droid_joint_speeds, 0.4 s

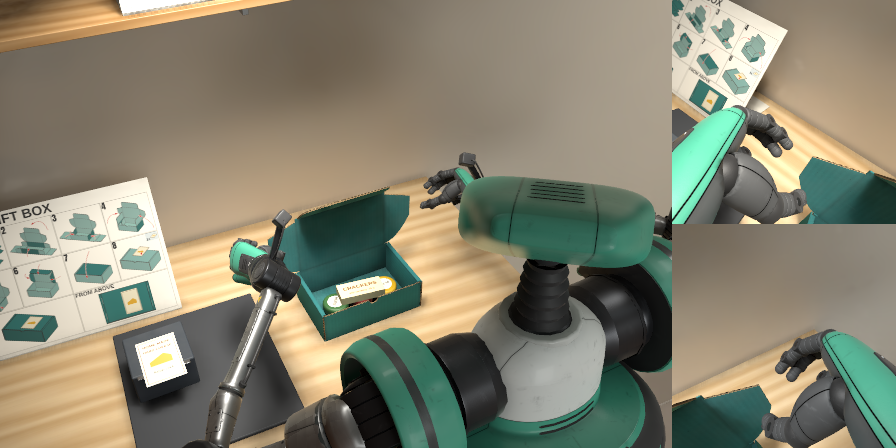R joints 60 65 -62 121 22 -56 128, 579 -191 1069, 57 56 -60, 73 -68 6, 44, tips 15 17 124, 24 76 125, 6 76 125, -10 40 66, -21 39 60. L joints 33 51 -30 122 19 -64 113, 575 190 1066, 59 -57 -58, -71 -71 -2, 44, tips 15 -17 124, 24 -77 125, 6 -76 125, -10 -40 66, -21 -39 60. Torso joints 298. Base. Camera -410 470 1912, 72 -32 -61, -43 -90 -4

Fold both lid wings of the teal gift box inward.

[-0.02, 0.00, 0.01, -0.01, 0.02, -0.01, 0.06, 0.54, 0.000, 0.000, 0.000, 0.000, 0.000, 0.000, 0.000, 0.000, 0.000, 0.000, 0.000, 0.000, 0.000, 0.000, 0.000, 0.00, 0.00, 0.00, 0.00, 0.00, 0.00, 0.00, 0.54, 0.000, 0.000, 0.000, 0.000, 0.000, 0.000, 0.000, 0.000, 0.000, 0.000, 0.000, 0.000, 0.000, 0.000, 0.000, 0.000, 0.000, 0.000, 0.000]
